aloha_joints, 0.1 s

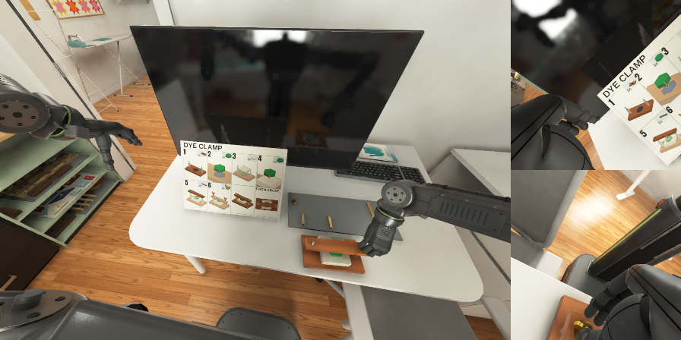R joints 94 60 -122 103 107 -77 -130, 392 -308 121, 20 -6 -98, -95 24 -21, 12, tips 13 27 105, 18 51 105, 3 52 105, -11 52 102, -23 54 92. L joints 32 118 -27 125 99 -49 26, 403 401 382, 0 0 -100, -100 0 0, 81, tips 13 10 103, 18 -89 104, 3 -90 105, -11 -90 102, -24 -88 86. Torso joints 746. Base. Camera 132 14 667, 69 12 -72, 17 -99 0
[0.558, 2.062, -0.465, 2.186, 1.720, -0.854, 0.462, 1.00, 0.013, 0.010, 0.103, 0.018, -0.089, 0.104, 0.003, -0.090, 0.105, -0.011, -0.090, 0.102, -0.024, -0.088, 0.086, 1.643, 1.054, -2.125, 1.799, 1.860, -1.344, -2.262, 0.15, 0.013, 0.027, 0.105, 0.018, 0.051, 0.105, 0.003, 0.052, 0.105, -0.011, 0.052, 0.102, -0.023, 0.054, 0.092, 0.746, 0.000, 0.000, 0.000]

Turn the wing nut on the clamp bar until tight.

[0.557, 2.062, -0.461, 2.185, 1.722, -0.857, 0.462, 1.00, 0.013, 0.010, 0.103, 0.018, -0.089, 0.104, 0.003, -0.090, 0.105, -0.011, -0.090, 0.102, -0.024, -0.088, 0.086, 1.585, 1.080, -2.116, 1.773, 1.900, -1.224, -2.063, 0.15, 0.013, 0.027, 0.104, 0.018, 0.051, 0.105, 0.003, 0.052, 0.106, -0.011, 0.052, 0.102, -0.023, 0.054, 0.092, 0.745, 0.000, 0.000, 0.000]
